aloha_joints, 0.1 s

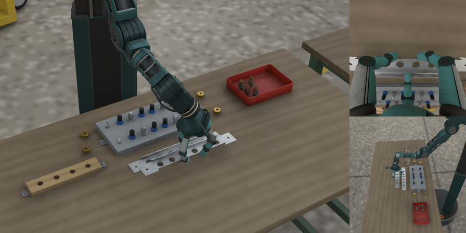R joints -24 30 61 37 -74 112, 509 260 62, 0 1 -100, -5 -100 -1, 53, tips 0 -33 151, 28 16 151, -34 20 152. Torso joints 813. Base. Camera 1784 60 1229, -77 9 -63, 8 100 4
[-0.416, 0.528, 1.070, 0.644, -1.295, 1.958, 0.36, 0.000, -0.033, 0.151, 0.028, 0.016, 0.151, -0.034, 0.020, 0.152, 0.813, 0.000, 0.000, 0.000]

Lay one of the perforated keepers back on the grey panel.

[-0.413, 0.421, 1.317, 0.625, -1.413, 2.042, 0.26, 0.000, -0.026, 0.149, 0.019, 0.011, 0.148, -0.019, 0.011, 0.147, 0.813, 0.000, 0.000, 0.000]
